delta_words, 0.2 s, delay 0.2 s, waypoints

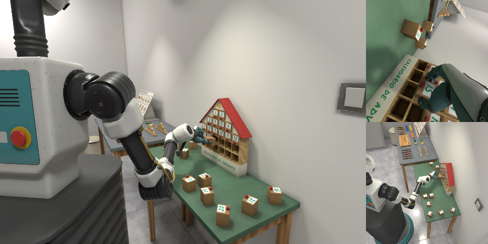R 122 368 1037, 86 41 32, -36 2 93, 40, tips 15 19 124, 23 74 125, 6 74 125, -10 42 56, -22 42 51. Base. Camera 506, 0 24 97, 100 2 0

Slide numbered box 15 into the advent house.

R right 9 up 5 away 8 tipaway 1 close 14t501518497i499492499m499492498r500499501l500500500 B500500500
